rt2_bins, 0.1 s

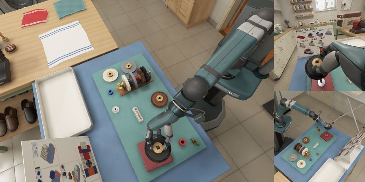R 737 -30 1088, 56 47 -68, 65 -76 0, 18, tips 15 24 124, 15 69 125, 6 45 63. Base. Camera 820 -23 1647, -31 -34 -89, -67 74 -4

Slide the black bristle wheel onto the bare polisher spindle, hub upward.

0 128 128 122 128 128 128 246 128 128 128 128 128 128 128 128 128 128 128 128
